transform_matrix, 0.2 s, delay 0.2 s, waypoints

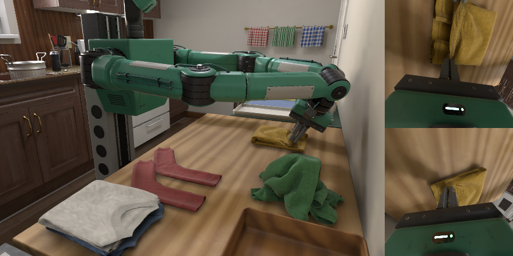R 724 -71 44, -40 21 -89, -92 -4 40, 4. L 725 65 42, -40 -21 -89, -91 3 40, 3. Base. Camera 775 -951 352, -41 86 -32, 90 43 -1
right matrix: -0.047 -0.915 -0.400 0.724 -0.978 -0.039 0.205 -0.071 -0.203 0.401 -0.893 0.044; gripper: 0.004
left matrix: 0.052 -0.914 -0.402 0.725 -0.978 0.035 -0.206 0.065 0.203 0.404 -0.892 0.042; gripper: 0.003
base: 0.000 0.000 0.000

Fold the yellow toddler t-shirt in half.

right matrix: -0.047 -0.915 -0.401 0.725 -0.978 -0.040 0.204 -0.072 -0.202 0.402 -0.893 0.045; gripper: 0.002
left matrix: 0.052 -0.913 -0.404 0.726 -0.978 0.035 -0.206 0.064 0.202 0.406 -0.892 0.041; gripper: 0.001
base: 0.000 0.001 0.001
